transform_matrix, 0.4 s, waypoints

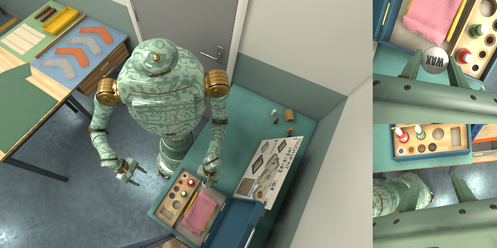R 364 -167 219, 26 46 -85, 88 -48 0, 60. L 398 169 121, 34 -14 -93, -42 -91 -2, 47. Base. Camera 598 119 1288, -44 -3 -90, 6 100 -6
right matrix: 0.408 0.876 0.256 0.364 0.744 -0.482 0.463 -0.167 0.529 0.002 -0.849 0.219; gripper: 0.060
left matrix: 0.842 -0.423 0.336 0.398 -0.399 -0.906 -0.140 0.169 0.363 -0.016 -0.932 0.121; gripper: 0.047
base: 0.000 0.000 0.000

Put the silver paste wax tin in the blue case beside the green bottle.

right matrix: 0.408 0.877 0.256 0.365 0.744 -0.481 0.463 -0.167 0.529 0.002 -0.848 0.218
left matrix: 0.771 -0.554 0.314 0.472 -0.517 -0.833 -0.198 0.027 0.371 -0.009 -0.929 0.132; gripper: 0.045
